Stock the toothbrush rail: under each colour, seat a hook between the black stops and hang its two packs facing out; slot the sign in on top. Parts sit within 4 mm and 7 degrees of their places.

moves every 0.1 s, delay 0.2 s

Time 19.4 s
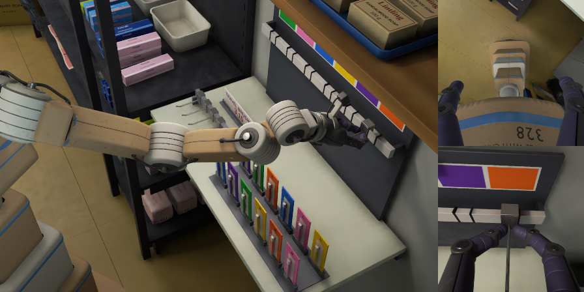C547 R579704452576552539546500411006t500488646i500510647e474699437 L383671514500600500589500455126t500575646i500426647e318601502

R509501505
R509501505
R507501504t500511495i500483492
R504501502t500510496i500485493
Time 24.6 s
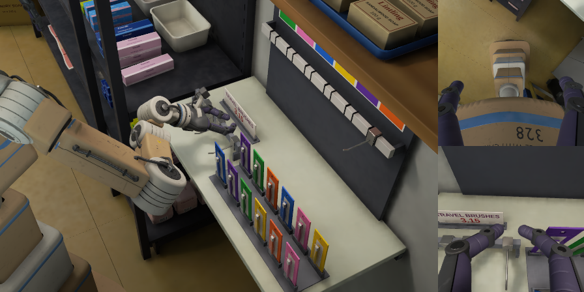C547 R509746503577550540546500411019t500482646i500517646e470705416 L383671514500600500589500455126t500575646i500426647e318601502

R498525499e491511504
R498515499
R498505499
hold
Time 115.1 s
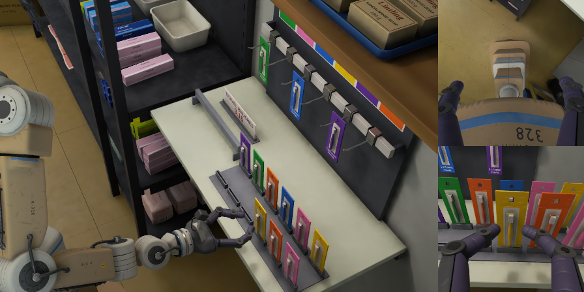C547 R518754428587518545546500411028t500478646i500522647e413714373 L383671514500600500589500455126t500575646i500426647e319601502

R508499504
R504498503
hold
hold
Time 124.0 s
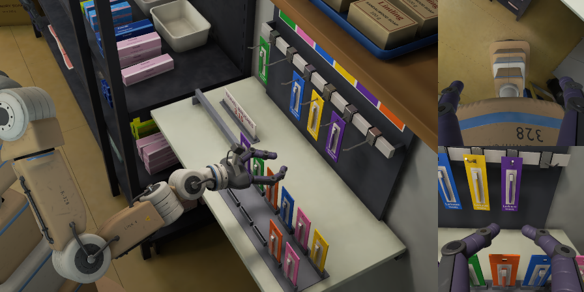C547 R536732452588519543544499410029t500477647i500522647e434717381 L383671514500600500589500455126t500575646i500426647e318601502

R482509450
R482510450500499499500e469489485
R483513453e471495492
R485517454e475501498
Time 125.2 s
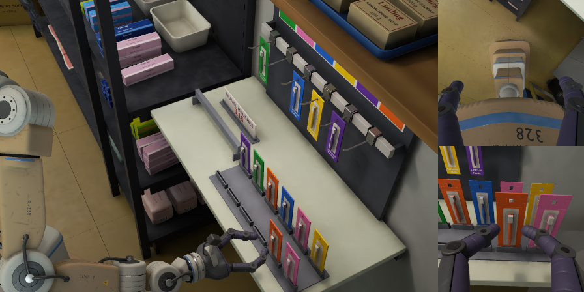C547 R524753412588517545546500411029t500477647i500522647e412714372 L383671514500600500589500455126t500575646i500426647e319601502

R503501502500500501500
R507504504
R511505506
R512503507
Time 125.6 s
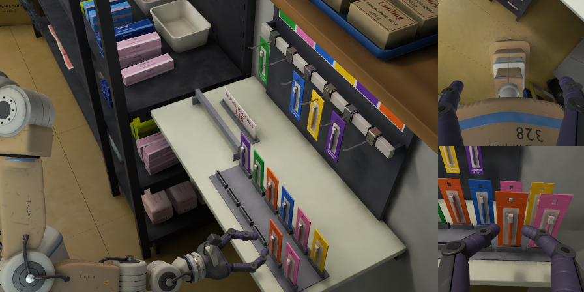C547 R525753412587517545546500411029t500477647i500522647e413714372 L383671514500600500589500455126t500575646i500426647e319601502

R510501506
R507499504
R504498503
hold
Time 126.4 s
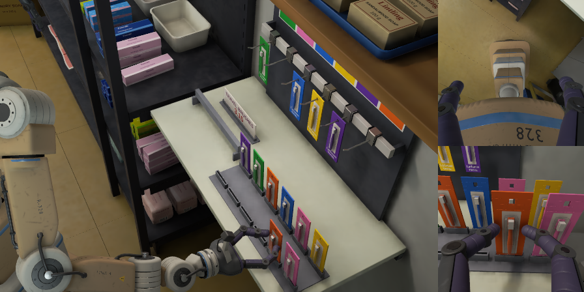C547 R531756416587518545546500411029t500477647i500522647e419716375 L383671514500600500589500455126t500575646i500426647e318601502

Rt500506500i500494500
Rt500506500i500494500
Rt500503499i500497499
Rt500504498i500494497
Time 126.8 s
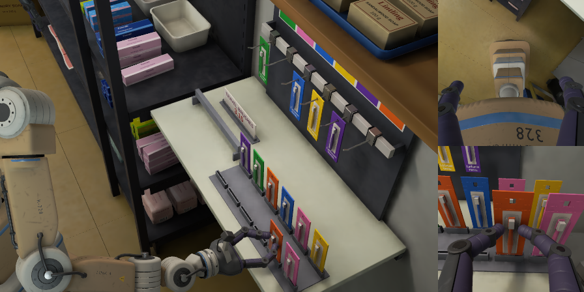C547 R531756415587518545546500411016t500484647i500517647e419716375 L383671514500600500589500455126t500575646i500426647e318601502

hold
hold
hold
R498492499
R498485500
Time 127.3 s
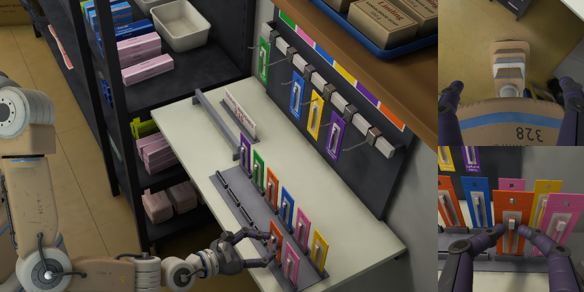C547 R531756415587518545546500411015t500484647i500516647e419716375 L383671514500600500589500455126t500575646i500426647e319601502

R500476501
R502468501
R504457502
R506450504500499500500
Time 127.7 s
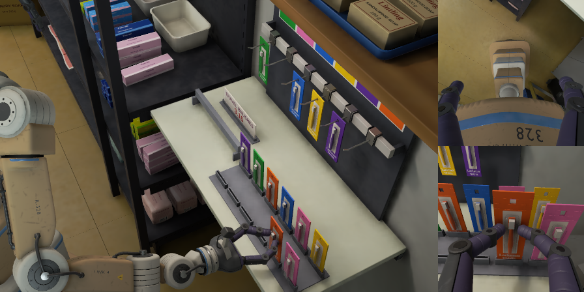C547 R531751416587518545546500411015t500484647i500516647e418714373 L383671514500600500589500455126t500575646i500426647e318601502

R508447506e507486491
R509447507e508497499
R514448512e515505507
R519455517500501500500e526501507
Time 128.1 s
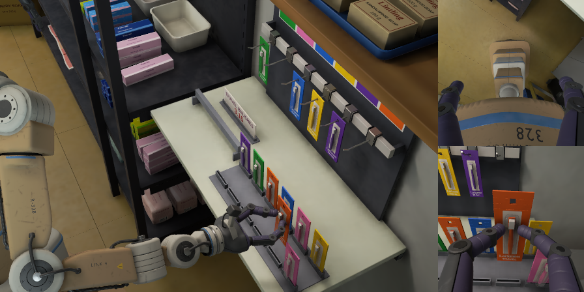C547 R534732417587518546547500412015t500484647i500516647e420708368 L383671514500600500589500455126t500575646i500426647e319601502

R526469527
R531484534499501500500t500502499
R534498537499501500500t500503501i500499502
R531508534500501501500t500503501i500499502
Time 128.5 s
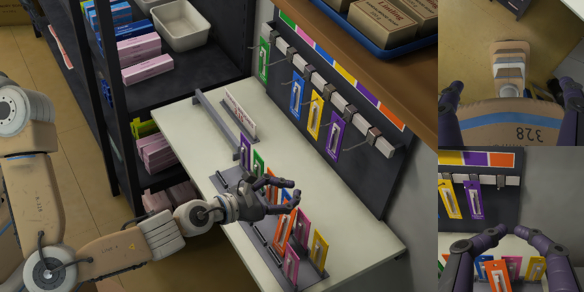C547 R542715424587519545546500411007t500488645i500511645e429708371 L383671514500600500589500455126t500575646i500426647e319601502

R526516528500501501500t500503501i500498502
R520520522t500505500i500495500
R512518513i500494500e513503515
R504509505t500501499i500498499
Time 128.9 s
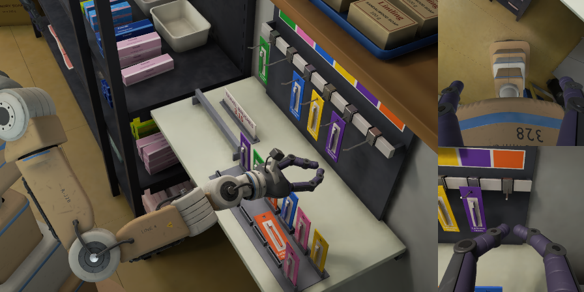C547 R556717438588520544545500411003t500491646i500511647e445710381 L383671514500600500589500455126t500575646i500426647e318601502

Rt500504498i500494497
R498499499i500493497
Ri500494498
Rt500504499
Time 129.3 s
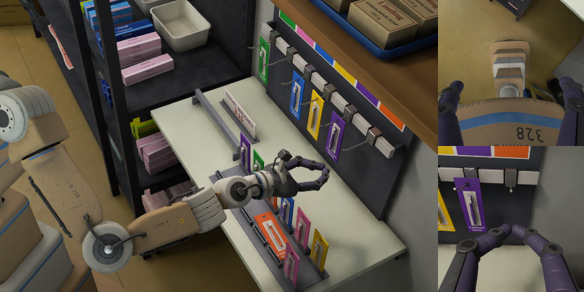C547 R560722442588520544545500411000t500493646i500507647e448711385 L383671514500600500589500455126t500575646i500426647e318601502

hold
R496499500t500502499i500496498
R492501500t500495500i500503499
R484505502t500486500i500512500
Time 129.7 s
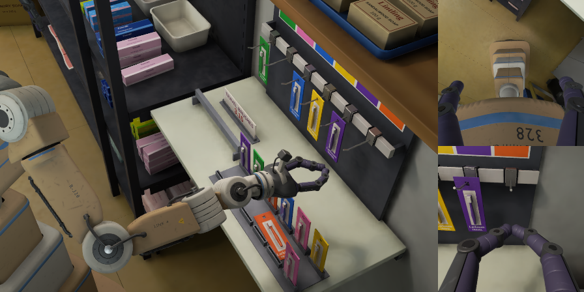C547 R560723442588520544545500411000t500494646i500507647e448711385 L383671514500600500589500455126t500575646i500426647e318601502

R474510504t500485500i500515500
R465515505501500499500t500488500
R459518507501499499500
R456520508e465515497
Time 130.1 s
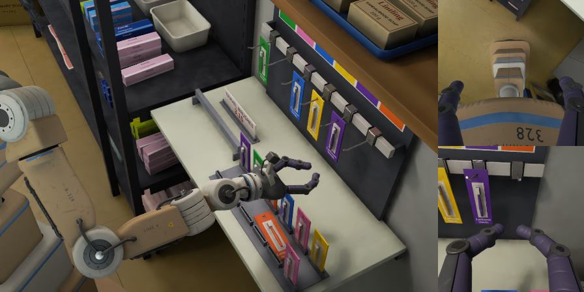C547 R552726443588520544545500411020t500481646i500518646e443714384 L383671514500600500589500455126t500575646i500426647e318601503

R456520508500499499500e465513498
R457523508500499498500e464513502
R460527508
R470530508501499499500
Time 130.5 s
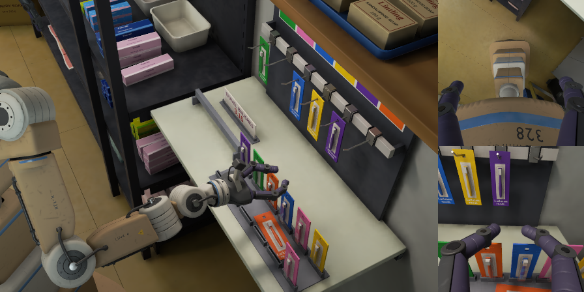C547 R535735447587519545546500411028t500477646i500522646e428720383 L383671514500600500589500455126t500575646i500426647e318601502

R483533508
R494530506
R500521503
R501511501
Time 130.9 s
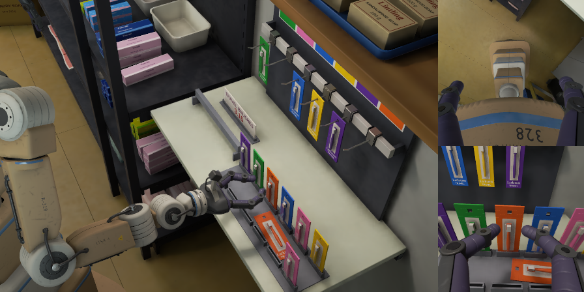C547 R524749450587517546546500411028t500477646i500522646e417726387 L383671514500600500589500455126t500575646i500426647e319601502

hold
hold
hold
R499498500
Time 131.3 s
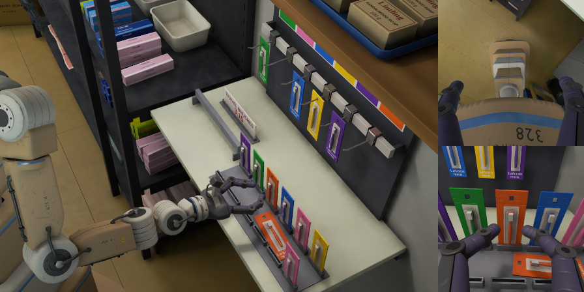C547 R525754451587517546546500411028t500477646i500522646e417728390 L383671514500600500589500455126t500575646i500426647e319601502

hold
hold
R499498500
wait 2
R503501502
R508503504
R511503506
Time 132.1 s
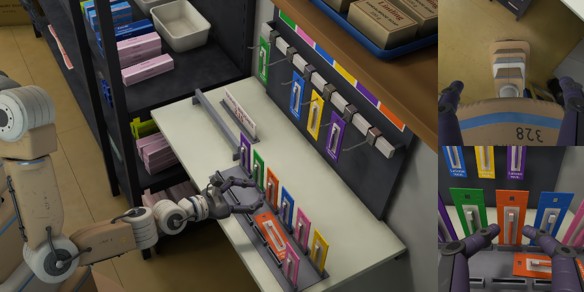C547 R525754451587518546546500411028t500477646i500522646e417728390 L383671514500600500589500455126t500575646i500426647e319601502

R511503506
R510501506
R508499505
R504498502
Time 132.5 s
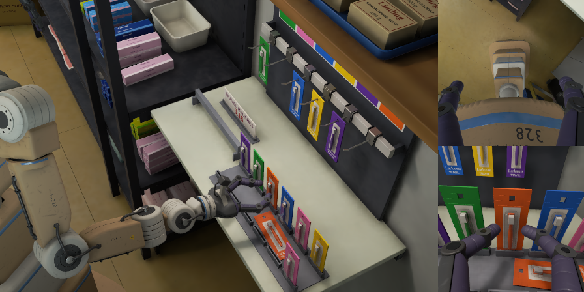C547 R530756454587517546546500411028t500477646i500522646e421729393 L383671514500600500589500455126t500575646i500426647e319601502

hold
hold
Rt500505500i500495500
hold
Rt500505500
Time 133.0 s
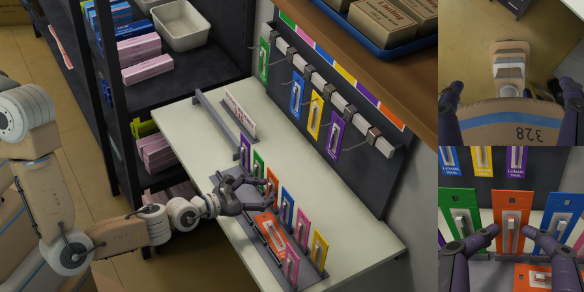C547 R532756455587518546546500411028t500477646i500522646e424729395 L383671514500600500589500455126t500575646i500426647e318601502

Rt500505500i500495500
Rt500505500i500495500
Rt500502500i500495500
Rt500502499i500496498
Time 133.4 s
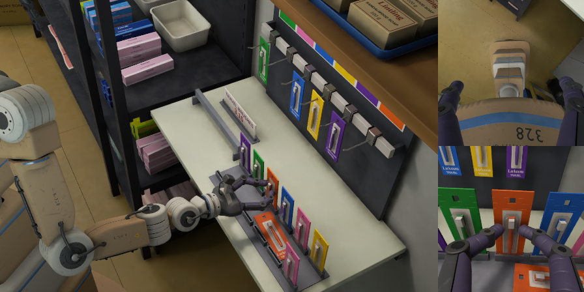C547 R532756455587518546546500411018t500483646i500517647e424729395 L383671514500600500589500455126t500575646i500426647e318601502

Rt500503498i500495497
Rt500506498i500494498
hold
Rt500505499
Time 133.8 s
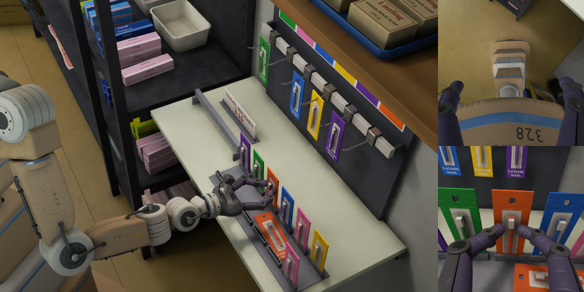C547 R532756455587518546546500411016t500484646i500516646e423729395 L383671514500600500589500455126t500575646i500426647e318601502

hold
hold
R499492500
R499485500
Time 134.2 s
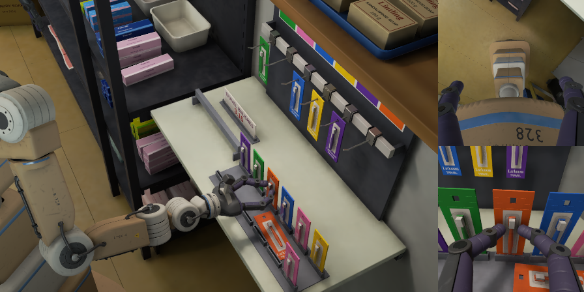C547 R532756455587518546546500411015t500485646i500516647e423729395 L383671514500600500589500455126t500575646i500426647e318601502

R500476500
R501469501
R504458503e512491490
R507451504e518489490
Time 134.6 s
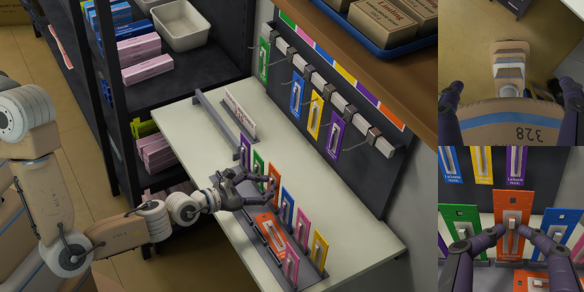C547 R533749455587518546546500411015t500485646i500516647e424728393 L383671514500600500589500455126t500575646i500426647e318601502

R510447505e522488491
R512448503e525487492
R518454494e528482490
R525462483499501500500
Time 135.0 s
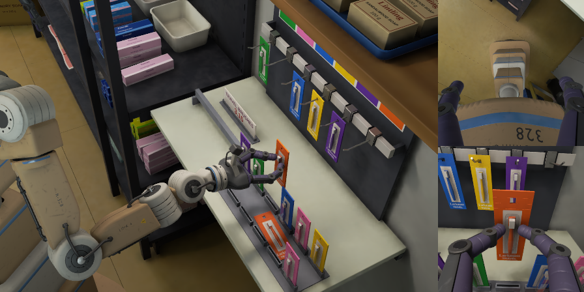C547 R536730457587518546546500411015t500485646i500516647e430724389 L383671514500600500589500455126t500575646i500426647e319601502

R531479473499501501500
R534494468500501502500
R534507473
R530513484500501500500
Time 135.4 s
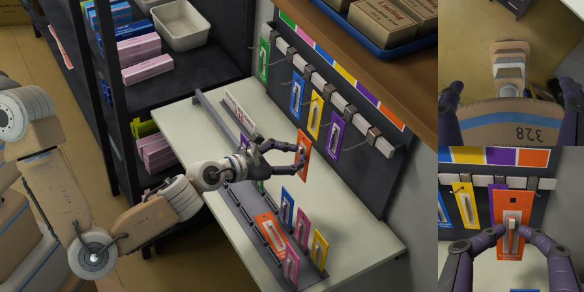C547 R550718447587520545545500411015t500485646i500516647e442715384 L383671514500600500589500455126t500575646i500426647e318601502

R521512493499501500500e515495508
R513509497e511496506
R504504499
hold
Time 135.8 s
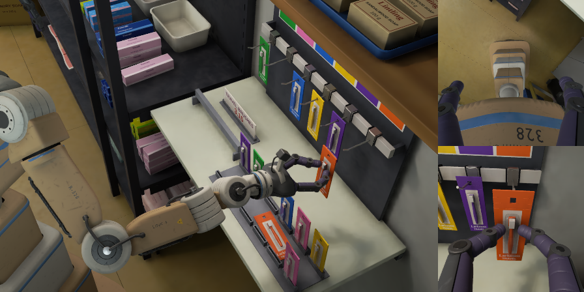C547 R560723443588520544545500411015t500485646i500516647e447713386 L383671514500600500589500455126t500575646i500426647e318601503

hold
hold
R502496502500501500500
R505494504501502499500
R507493506
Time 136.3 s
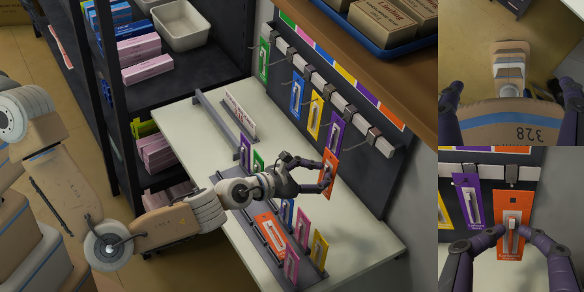C547 R561724443588520544545500411015t500485646i500516647e448713387 L383671514500600500589500455126t500575646i500426647e318601502

R508494506500501500500
R508495504
R507497504
R506498504
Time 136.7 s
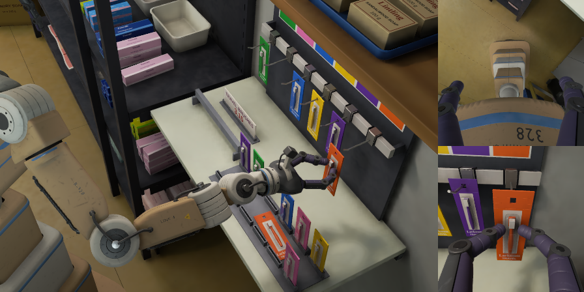C547 R564723445589520542543500410015t500485646i500516647e451712390 L383671514500600500589500455126t500575646i500426647e318601503

R505497504
R505499503
R505500503
R505501503
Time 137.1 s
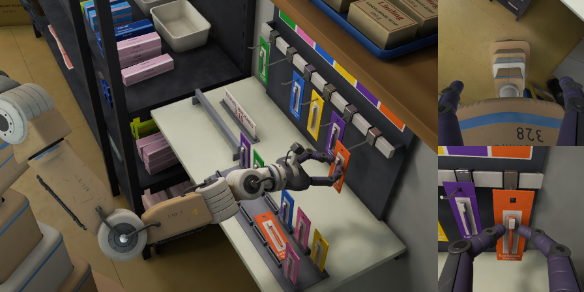C547 R568723447589520542543500410015t500485646i500516647e454712392 L383671514500600500589500455126t500575646i500426647e318601502

R506501504
R509500505
R512498506
R514497508
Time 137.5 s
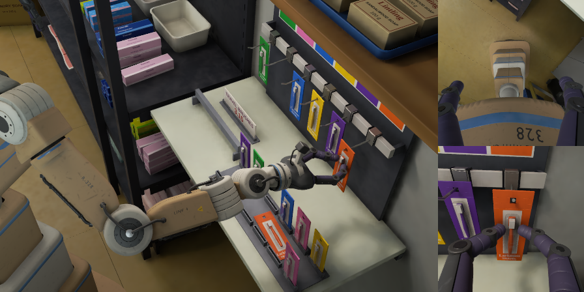C547 R571724448589520542543500410015t500485646i500516647e457711395 L383671514500600500589500455126t500575646i500426647e318601503

R515497509
R512498507
R508498504
R503499502
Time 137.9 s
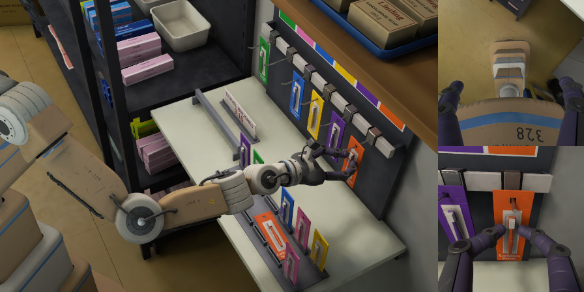C547 R577724452589520542543500410015t500485646i500516647e462709401 L383671514500600500589500455126t500575646i500426647e318601502

hold
hold
hold
hold
